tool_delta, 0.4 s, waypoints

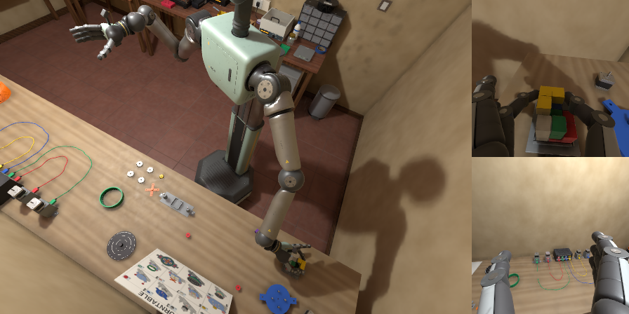R -538 576 830, -63 7 -77, -77 -14 62, 126, tips 0 -75 145, 23 74 147, 0 74 147, -23 74 147. L 439 1076 69, 84 35 -42, -44 -2 -90, 36, tips 0 30 145, 23 -89 140, 0 -24 147, -23 -89 139. Base. Camera 1153, 10 86 51, 99 -12 0

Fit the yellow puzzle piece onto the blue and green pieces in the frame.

R500500500500500500500 L491500503500501501484t500496499i500500500m500505498r500500500 B500500500
